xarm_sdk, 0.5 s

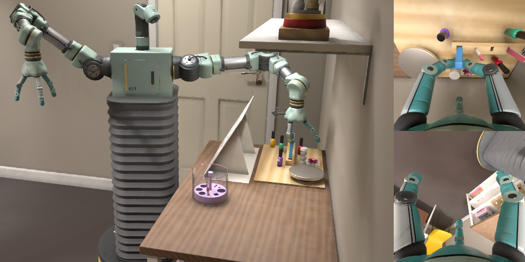R 354 -381 329, 0 0 -100, 0 100 0, 142, tips 0 -82 147, 71 41 147, -71 41 147. L 259 673 124, -1 -1 -100, -96 -30 1, 72, tips 0 14 146, 13 -9 148, -89 -51 135. Base. Camera 1986 242 730, -95 1 -31, 0 100 1
right.set_servo_cartesian([354.4, -381.1, 328.7, 180.0, -0.1, 180.0])
right.set_gripper_position(850)
right.move_thumb(0.0, -81.8, 146.7)
right.move_index(70.7, 40.8, 146.7)
right.move_middle(-70.7, 40.8, 146.7)
left.set_servo_cartesian([259.5, 673.3, 123.9, 179.2, -0.1, -72.8])
left.set_gripper_position(428)
left.move_thumb(0.0, 13.7, 146.5)
left.move_index(12.7, -8.6, 147.6)
left.move_middle(-88.6, -51.1, 135.3)
base.move(0.0, 0.0, 0.0)

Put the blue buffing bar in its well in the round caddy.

right.set_servo_cartesian([354.3, -381.2, 328.7, 179.9, 0.0, 180.0])
left.set_servo_cartesian([298.8, 651.1, 218.8, 179.3, 0.0, -76.5])
left.set_gripper_position(342)
left.move_thumb(0.0, 5.0, 142.4)
left.move_index(5.0, 2.8, 141.8)
left.move_middle(-88.2, -51.2, 135.1)
